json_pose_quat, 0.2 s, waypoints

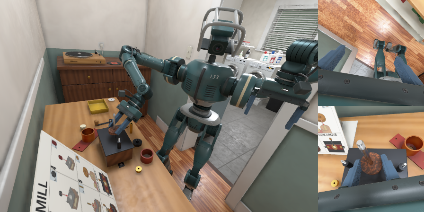R 580 -178 128, 73 -13 -68, -17 -99 1, 44. L 357 312 316, 0 0 -100, 0 -100 0, 110. Base. Camera 913 220 529, -76 -45 -47, -56 82 13
{"right": {"position": [0.580, -0.178, 0.128], "rotation": [0.041, 0.912, -0.074, 0.401], "gripper": 0.044}, "left": {"position": [0.357, 0.312, 0.316], "rotation": [0.000, 1.000, 0.000, 0.000], "gripper": 0.110}, "base": [0.000, 0.000, 0.000]}

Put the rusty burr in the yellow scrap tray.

{"right": {"position": [0.580, -0.178, 0.178], "rotation": [0.039, 0.910, -0.076, 0.406], "gripper": 0.034}}
